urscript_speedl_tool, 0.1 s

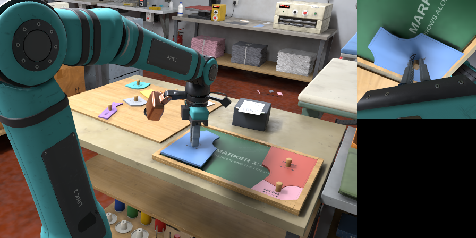R 70 478 909, 0 100 -1, 16 -1 -99, 15. Camera 1322, 2 41 91, 100 -5 0

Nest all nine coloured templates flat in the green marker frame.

speedl(in_tool([-0.007, -0.006, 0.016, 0.00, 0.00, 0.00]), a=5)
rq_move(255)
